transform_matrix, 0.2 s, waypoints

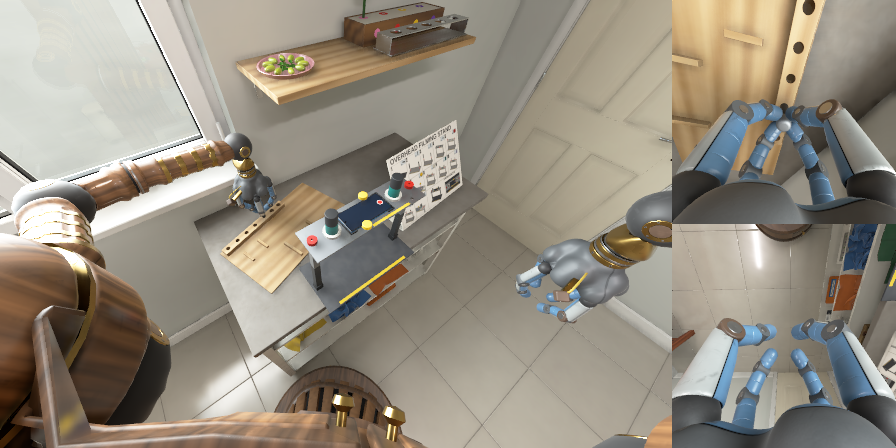R 426 -409 250, 0 0 -100, 100 2 0, 38, tips 0 -29 179, 28 0 179, 0 29 178, -28 0 179. L 673 438 81, 0 0 -100, -56 83 0, 14, tips 0 17 176, 17 1 176, 1 -17 176, -17 0 176. Base. Camera 109 16 807, 60 13 -79, 21 -98 0
right matrix: -0.020 1.000 0.002 0.426 1.000 0.020 -0.001 -0.409 -0.001 0.002 -1.000 0.250; gripper: 0.038; thumb: 0.000 -0.029 0.179; index: 0.028 0.000 0.179; middle: 0.000 0.029 0.178; ring: -0.028 0.000 0.179
left matrix: -0.827 -0.562 0.002 0.673 -0.562 0.827 -0.003 0.438 0.000 -0.003 -1.000 0.081; gripper: 0.014; thumb: 0.000 0.017 0.176; index: 0.017 0.001 0.176; middle: 0.001 -0.017 0.176; ring: -0.017 0.000 0.176
base: 0.000 0.000 0.000

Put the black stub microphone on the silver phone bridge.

right matrix: -0.027 1.000 0.000 0.426 1.000 0.027 0.002 -0.409 0.002 0.000 -1.000 0.249; index: 0.029 0.000 0.178; middle: 0.000 0.028 0.178; ring: -0.028 0.000 0.178
left matrix: -0.827 -0.562 -0.001 0.673 -0.562 0.827 0.002 0.438 0.000 0.002 -1.000 0.105; gripper: 0.000; thumb: 0.000 -0.005 0.162; index: -0.015 0.000 0.152; middle: 0.000 0.015 0.152; ring: 0.016 0.000 0.151
